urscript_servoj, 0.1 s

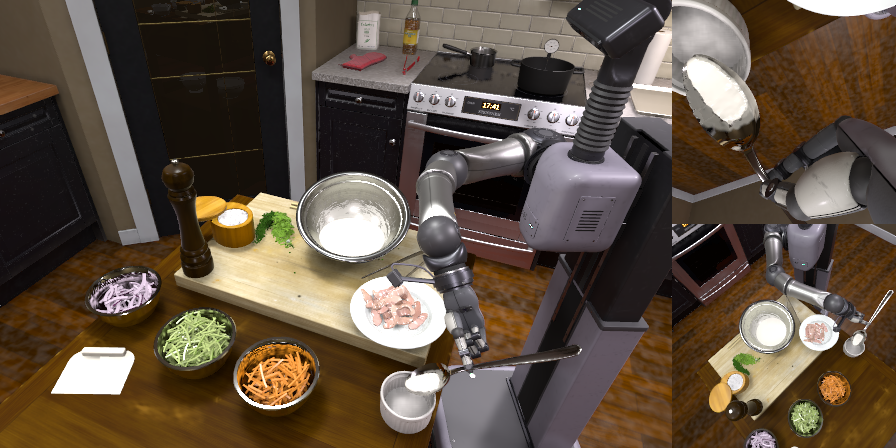R joints 92 -21 98 61 116 56 2, 355 407 1049, 1 98 -19, -50 -16 -85, 0, tips 13 35 104, 14 44 105, 5 37 53, -8 36 47. Torso joints 752. Camera 555 830 1613, 1 -81 -59, -100 -2 1
servoj([1.6074, -0.3640, 1.7033, 1.0629, 2.0314, 0.9819, 0.0418])
rq_move(255)
set_thumb([0.013, 0.035, 0.104])
set_index([0.014, 0.044, 0.105])
set_middle([0.005, 0.037, 0.053])
set_ring([-0.008, 0.036, 0.047])
set_torso([0.752])

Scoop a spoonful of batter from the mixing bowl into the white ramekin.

servoj([1.5595, -0.3769, 1.7675, 0.9679, 2.1118, 1.0117, 0.0553])
set_thumb([0.015, 0.058, 0.093])
set_index([0.020, 0.016, 0.088])
set_ring([-0.008, 0.035, 0.047])
